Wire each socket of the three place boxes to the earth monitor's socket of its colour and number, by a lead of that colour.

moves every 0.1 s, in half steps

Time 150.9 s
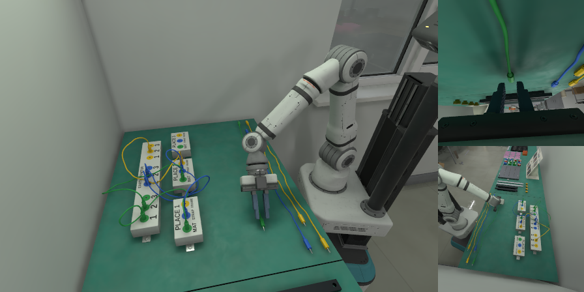C536 R529647361506566425600501508020e595554433

R500500500
R502508500
R504516501
R502516499
R500512498
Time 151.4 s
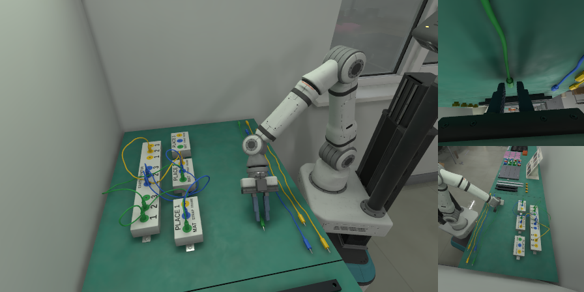C536 R530650361506566425600501508020e594554432

R500510500
hold
R500502502
R500500500500500500480
hold
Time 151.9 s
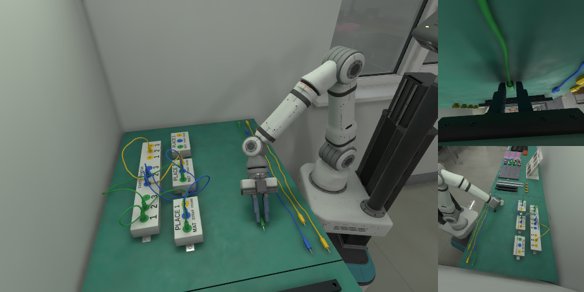C536 R530651361506566425600501508013e593554432

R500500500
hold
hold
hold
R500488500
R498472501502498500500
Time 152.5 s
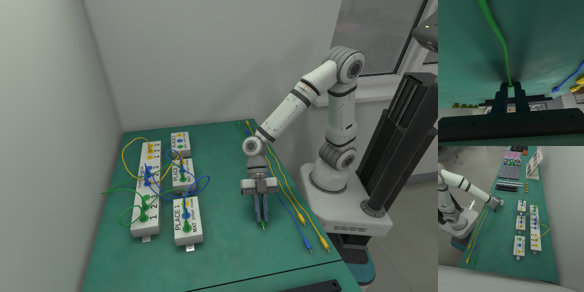C536 R529650361506566425600501508011e594554432

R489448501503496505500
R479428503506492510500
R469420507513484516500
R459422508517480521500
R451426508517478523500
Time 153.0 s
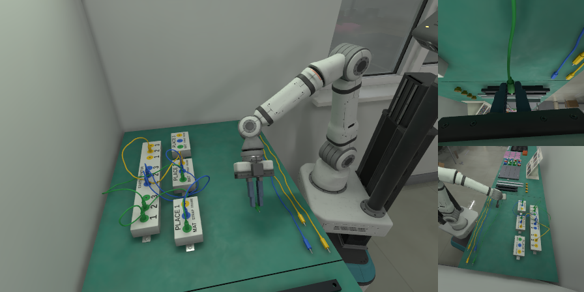C536 R523632363505574433598511519013e599553434

R448428510516476525500
R441436512518476525500
R437442513519478523500
R431450514519478523500
R428456515518478525500
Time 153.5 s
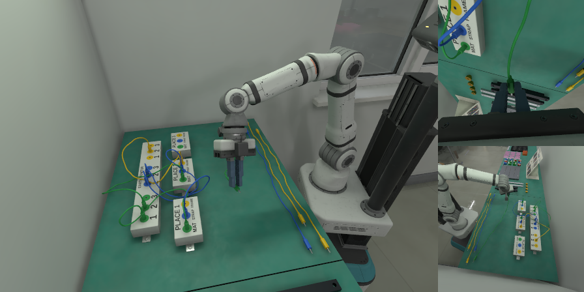C536 R507615366501585448586526543012e591555431

R426462516518478525500
R424468516518478525500
R421474517519478523500
R421478517519478523500
R421482517518478525500
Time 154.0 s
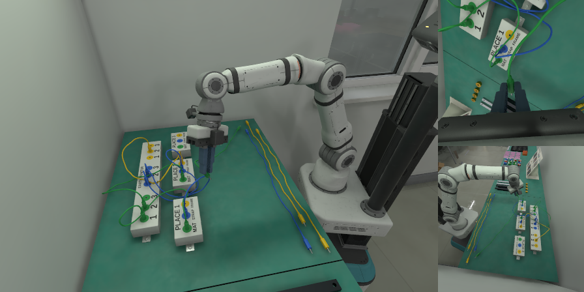C536 R486606371490592463568534565012e577561426

R423486518518476525500
R423492518518476525500
R422496515518478525500
R422500515518478525500
R424504516518478525500
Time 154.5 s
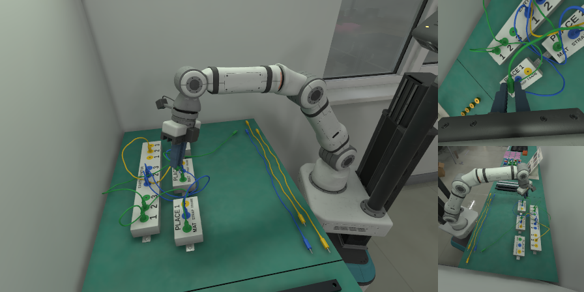C536 R464604376475594476543533584012e563571421

R425508518518478525500
R428512517518478525500
R430522515518478525500
R433532514518478525500
R441544514519478523500
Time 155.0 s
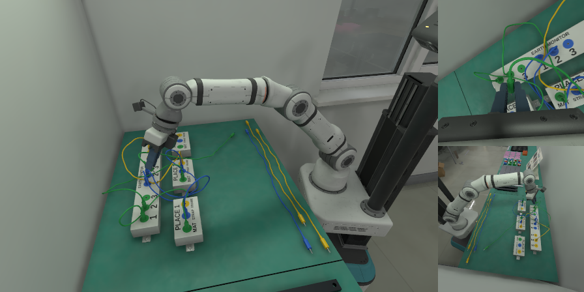C536 R445609381458589485517525595012e554579419

R451554513519478523500
R467566508518478525500
R481570503518478525500
R494562499518476525500
R503552497517478523500
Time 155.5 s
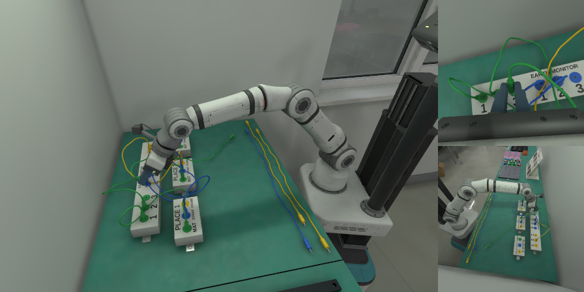C536 R436627382441580489492508599012e557576420

R507532498514484518500
R505520497509488513500
R503510497
hold
R500500500
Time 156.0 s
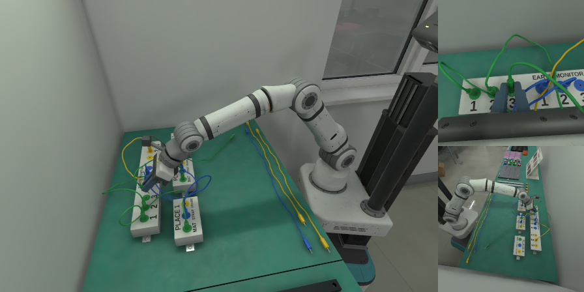C536 R437632382434575489483499598012e561574420

hold
hold
hold
R490504498
R480510497
R476516496
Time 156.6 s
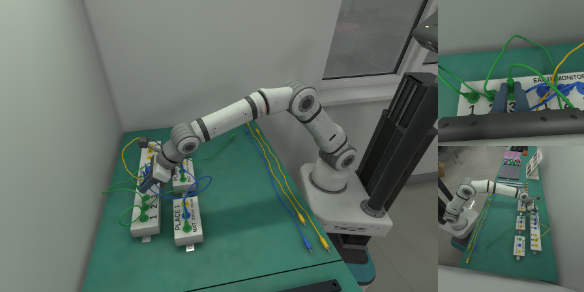C536 R434634381435575489483500599012e559575419

R482516498
R492516498
R500512500
R506510501
R506508501
